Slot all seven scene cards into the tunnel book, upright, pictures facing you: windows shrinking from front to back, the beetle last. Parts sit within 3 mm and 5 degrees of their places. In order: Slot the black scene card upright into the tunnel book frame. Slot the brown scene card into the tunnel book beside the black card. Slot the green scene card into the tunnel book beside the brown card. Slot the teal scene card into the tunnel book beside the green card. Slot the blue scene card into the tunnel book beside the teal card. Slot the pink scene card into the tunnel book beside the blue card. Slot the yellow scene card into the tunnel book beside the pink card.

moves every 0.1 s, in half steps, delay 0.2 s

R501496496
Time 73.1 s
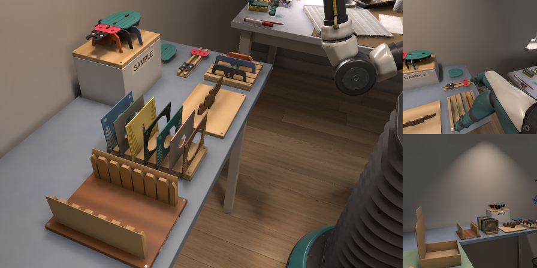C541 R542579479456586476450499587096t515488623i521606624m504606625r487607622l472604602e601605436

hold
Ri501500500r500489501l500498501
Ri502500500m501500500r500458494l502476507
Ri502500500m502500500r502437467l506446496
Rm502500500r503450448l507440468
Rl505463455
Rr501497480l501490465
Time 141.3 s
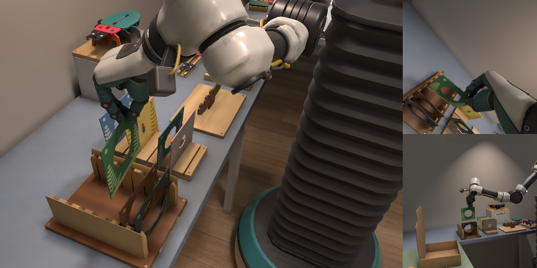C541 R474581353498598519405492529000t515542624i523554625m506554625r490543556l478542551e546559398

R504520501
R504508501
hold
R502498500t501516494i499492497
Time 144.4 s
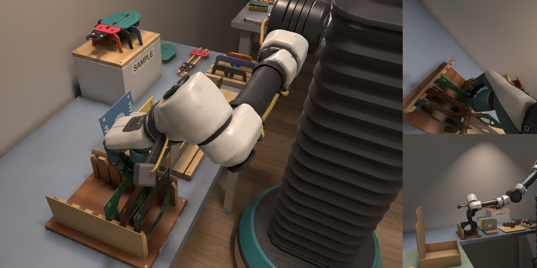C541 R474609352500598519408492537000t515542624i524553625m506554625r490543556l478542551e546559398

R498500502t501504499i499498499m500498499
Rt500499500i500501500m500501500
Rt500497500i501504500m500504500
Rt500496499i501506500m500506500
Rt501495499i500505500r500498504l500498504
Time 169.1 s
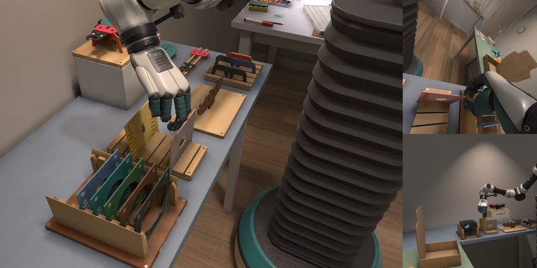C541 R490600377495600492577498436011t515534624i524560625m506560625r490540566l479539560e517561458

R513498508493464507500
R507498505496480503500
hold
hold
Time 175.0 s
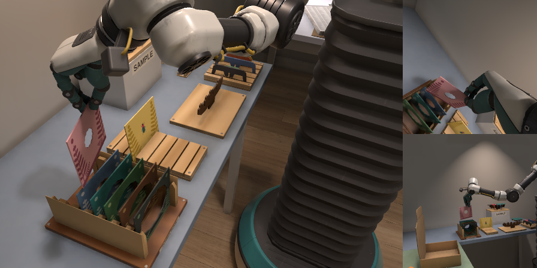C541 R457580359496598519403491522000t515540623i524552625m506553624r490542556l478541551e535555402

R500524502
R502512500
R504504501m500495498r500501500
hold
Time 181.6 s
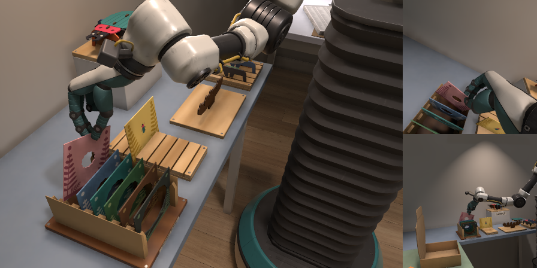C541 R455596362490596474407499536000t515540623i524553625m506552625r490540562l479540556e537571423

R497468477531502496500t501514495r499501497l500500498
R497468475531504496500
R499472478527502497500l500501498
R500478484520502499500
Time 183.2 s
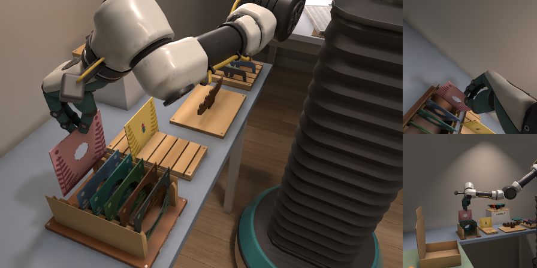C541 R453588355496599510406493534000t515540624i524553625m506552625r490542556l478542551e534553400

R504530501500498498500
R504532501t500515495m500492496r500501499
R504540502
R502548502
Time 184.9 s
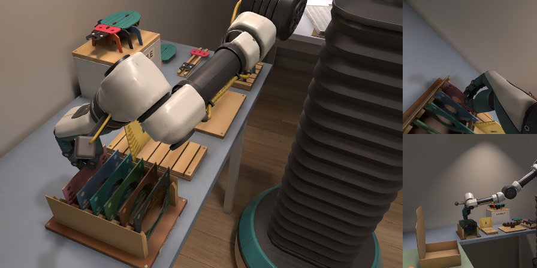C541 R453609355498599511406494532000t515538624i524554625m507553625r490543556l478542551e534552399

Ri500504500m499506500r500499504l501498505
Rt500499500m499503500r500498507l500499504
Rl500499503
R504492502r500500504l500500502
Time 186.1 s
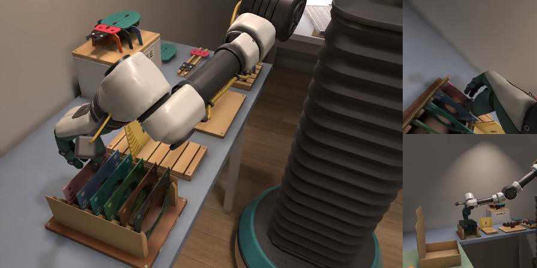C541 R453608356498599511405495532011t515534624i524560625m506560625r490541566l479540559e535553400

R504452502
R505456509498500502500
R508468517494500503500
R516482532487502504500
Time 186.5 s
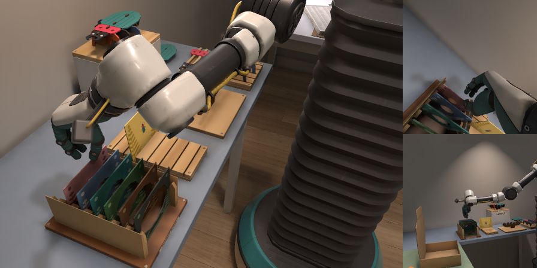C541 R453601356498599510406494532011t515534624i524560625m506560625r490541566l479540559e535554401

R522490547481502508500
R528494562477500509500
R533494573472500511500
R534494577470502512500
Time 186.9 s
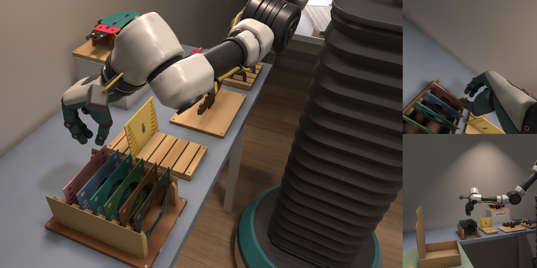C541 R457599365493600498406494534011t515534624i524560625m506560625r490541566l479540559e538568416

R539496586466502514500
R542498594462500515500
R544500596461500517500
R544502594461500517500
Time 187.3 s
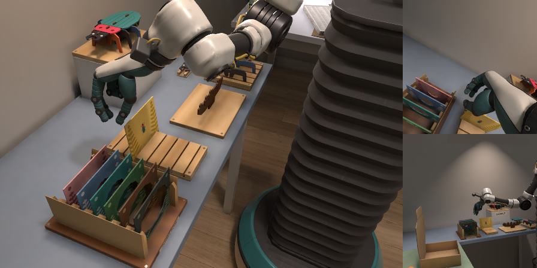C541 R464599381483595474407493536011t515534624i524560625m506560625r490541566l479540559e542579447

R543506590464500516500
R541508586466500514500
R535510571470502512500
R529508556475502509500
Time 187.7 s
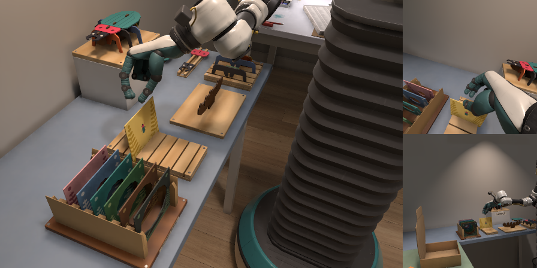C541 R472599400472582451408491538011t515534624i524560625m506560625r490541566l479540559e543572486

R520506535483500506500
R510502519492500503500
R503500506496500501500
hold
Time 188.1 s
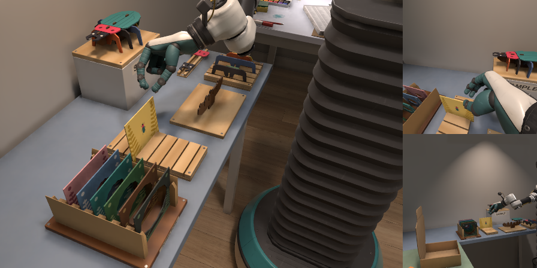C541 R476601408468574441409492540011t515534624i524560625m506560625r490541566l479540559e542561501

hold
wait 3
R501500494
R499502492
hold
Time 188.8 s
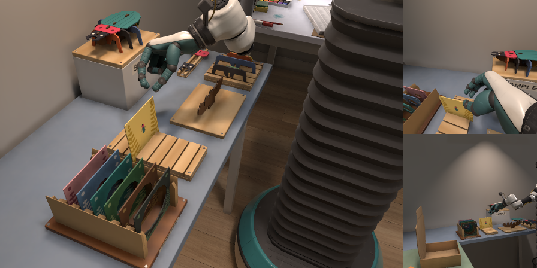C541 R476601409468573440409492540011t515534624i524560625m506560625r490541566l479540559e542560502

hold
hold
R501504496
R499510496
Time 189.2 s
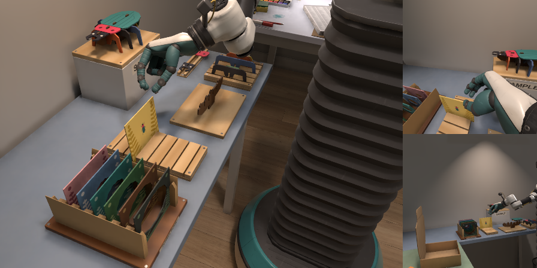C541 R476601408468573440409492540011t515534624i524560625m506560625r490541566l479540559e543561501

R499520494
R499528494
R501534496
R500530498
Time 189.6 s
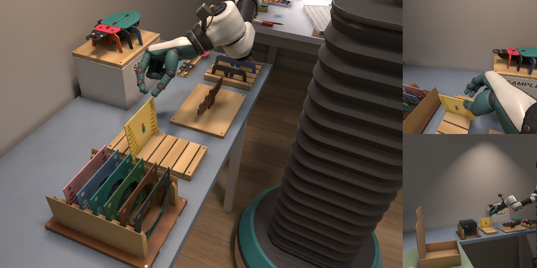C541 R475605408468573440409492540011t515534624i524560625m506560625r490541566l479540559e546565499

R500524498
R501516496
hold
hold
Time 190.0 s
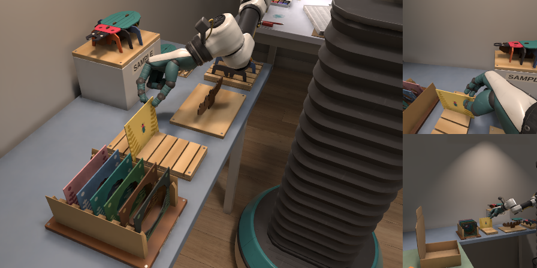C541 R475611407467573440409492540011t515534624i524560625m506560625r490541566l479540559e550568497

hold
Rt500505500i500496500m500495500
hold
Rt500505500i500496500m500495500
Rt500504500i500495500m500495500
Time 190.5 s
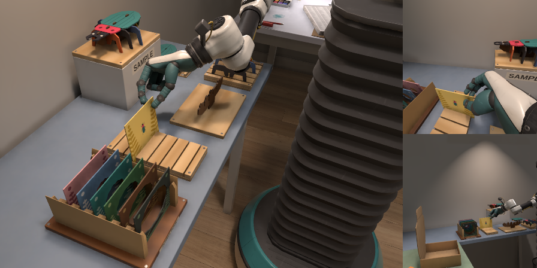C541 R475611407468573440409492540005t515537624i524557625m506557625r490541566l479540559e550568496

Rt500504500m500495500
Rt500501500i499499500m500499500
Rt501507497i499498498m500498498r500500499
Rt502514494i498495497m499495496r500500497l500500497
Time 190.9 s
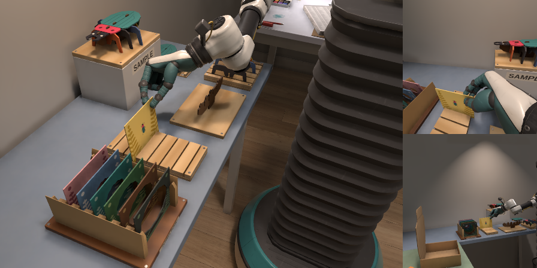C541 R475611407468573440409492540000t515539625i524554626m506553626r490541566l479540559e550568496

Rt502517493i498492497m499493496
Rr500500497
R501490496r500500497l501501498
R501478496r500500497l501501498
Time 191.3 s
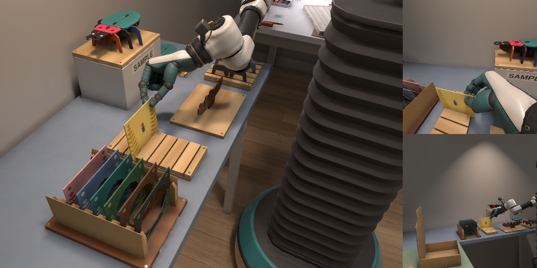C541 R475611407468573440409492540000t515541624i523554625m506553625r490540563l479540556e550568496

R497456490t501515494r500500497l500501498
R493432479
R488414464r500501497l500500498
R484406456
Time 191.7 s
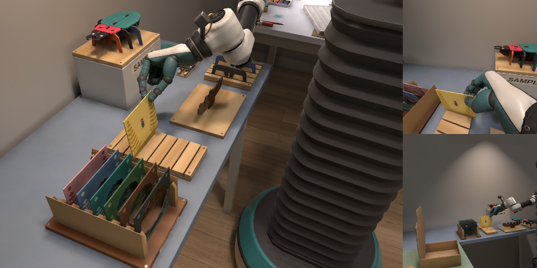C541 R474606406468573440409492540000t515541624i523554625m506553625r490540560l479541554e547567497

R479408447r500501498l500501498
R475418440
R468434431r499501499l500501499
R461458424500502502500
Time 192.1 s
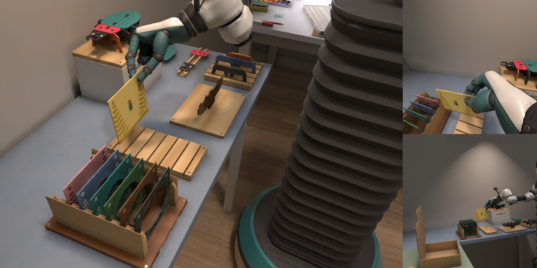C541 R470585396468573440409492540000t515541624i523554625m506553625r490541557l478542552e535566489

R452478419
R446492416500502500500
R448502421500502500500
R451510427500502502500
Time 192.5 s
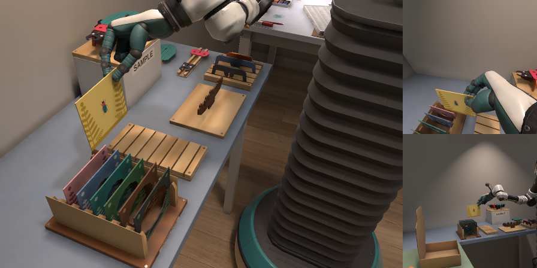C541 R460580380467573440409492541000t515541624i523554625m506553625r490542557l478542551e536575464

R463520443500502502500
R477532463
R490534483
R499528496
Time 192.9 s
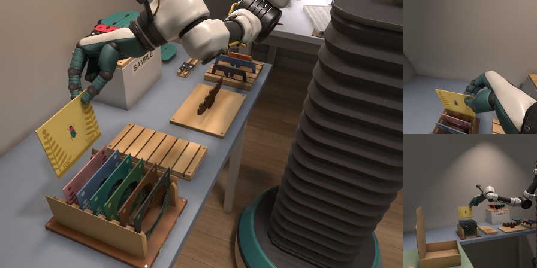C541 R451584367466573441409492542000t515541624i523554625m506553625r490542557l478542551e537577446

R502514502
hold
hold
hold
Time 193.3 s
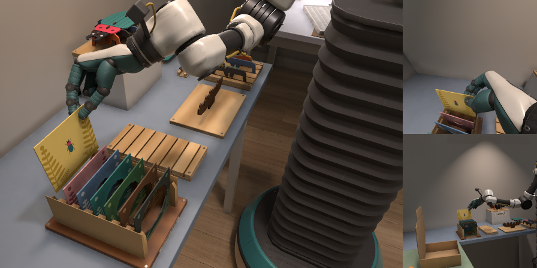C541 R451589367466573441409492542000t515541624i523554625m506553625r490542557l478542551e538577446

R502498500
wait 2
R502496498500500502500
R502496498499500504500
R504498501499498506500t501514495r500501499
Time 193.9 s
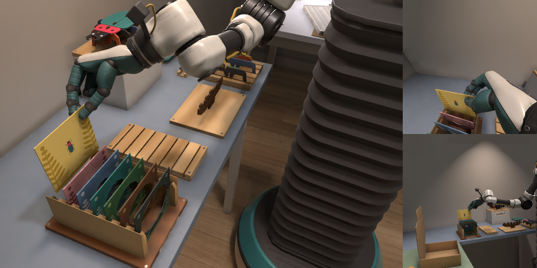C541 R451589367466573441409492542000t515541624i523554625m506553625r490542557l478542551e539577446

R506498503499498506500
R506498503499498508500
R504502501499498508500
R504510501499498508500
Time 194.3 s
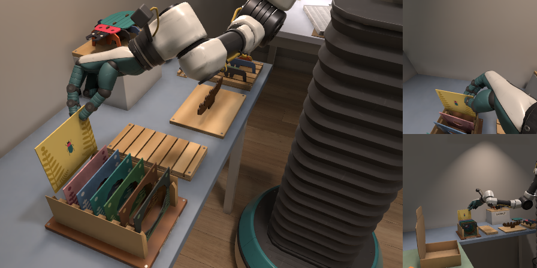C541 R451589367464571440409488541000t514541624i523554625m506553625r490543556l478542551e540578447

R504516501
R504524502497500506500
R504530502
R502532500
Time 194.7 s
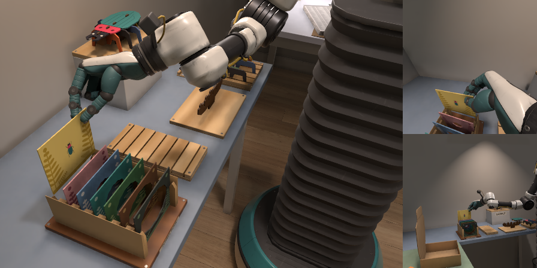C541 R451592367461569439410484540000t514541624i523554625m506553625r490543556l478542551e542579449

R502536500
R502544500t500514494m500495497
R502550500
R502550498
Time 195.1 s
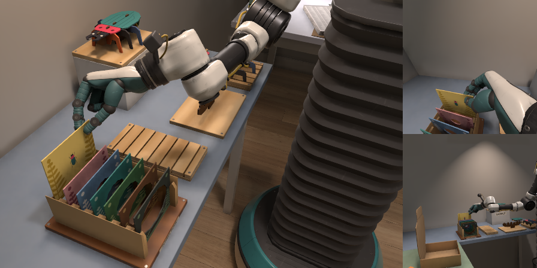C541 R451598367460568439410484540000t514541624i523554625m506552625r490543556l478542551e543580449

R502542500
R502528500
R502514500
hold
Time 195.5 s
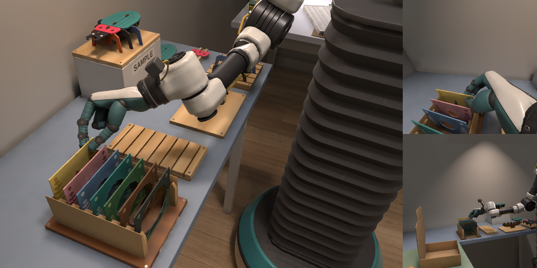C541 R451610367460568439410484540000t514541624i523554625m506553624r490543556l478542551e545580447

R504504501
R504504501502500500500t500513495i498491496
hold
R502498498500500500500
hold
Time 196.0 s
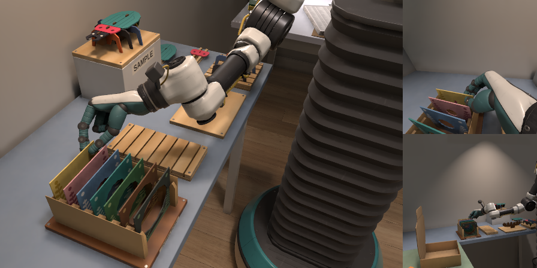C541 R451610367460568438410483540000t515542623i523554625m506553624r490543556l478542551e545580447

hold
hold
R502496498
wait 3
Rt500513495m500495498
Rt500506498i499496498m500498499
Rt500499500i500501500m500501500
Rt500498500i500502500m500502500
Rt500495500i500504500m500504500
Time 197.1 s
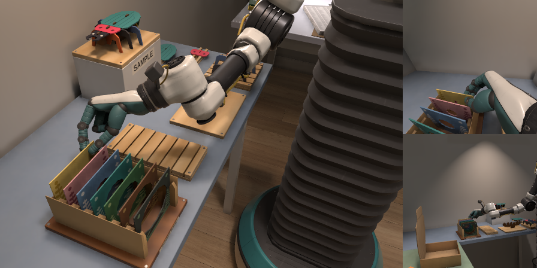C541 R451610367460568438410484540000t514541624i523555625m506553625r490543556l478542551e545580447

hold
Ri500502500
R504498499t500495500
hold
